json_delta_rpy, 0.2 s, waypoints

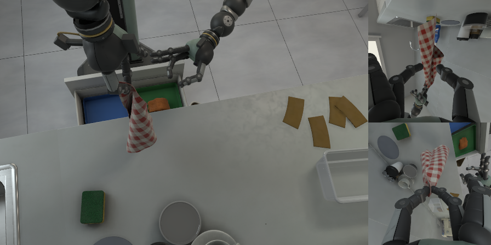R 617 32 1228, 20 18 -96, -93 34 -13, 0, tips 0 -8 146, 23 77 145, 0 8 148, -23 87 142. L 493 179 995, 65 -75 -10, 75 66 0, 26, tips 0 23 145, 23 -103 129, 0 -21 147, -23 -100 131. Base. Camera 927 49 1786, -34 14 -93, 21 98 7

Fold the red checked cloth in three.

{"right": {"position": {"x": 0.4, "y": 0.6, "z": 0.1}, "rotation": {"roll": 0.0, "pitch": -0.2, "yaw": 0.0}, "thumb": {"thumb_x": 0.0, "thumb_y": 15.5, "thumb_z": -7.5}, "index": {"index_x": 0.0, "index_y": 0.9, "index_z": -0.2}, "middle": {"middle_x": 0.0, "middle_y": -23.4, "middle_z": -12.2}, "ring": {"ring_x": 0.0, "ring_y": 3.0, "ring_z": -2.3}}, "left": {"position": {"x": -0.1, "y": -0.3, "z": -0.5}, "rotation": {"roll": 0.1, "pitch": 0.0, "yaw": -0.2}, "thumb": {"thumb_x": 0.0, "thumb_y": -0.2, "thumb_z": 0.0}, "index": {"index_x": 0.0, "index_y": -0.4, "index_z": -0.4}, "middle": {"middle_x": 0.0, "middle_y": 0.1, "middle_z": 0.0}, "ring": {"ring_x": 0.0, "ring_y": -2.6, "ring_z": -2.5}}, "base": {"forward": -0.2, "left": 0.4, "turn_left": 0.0}}
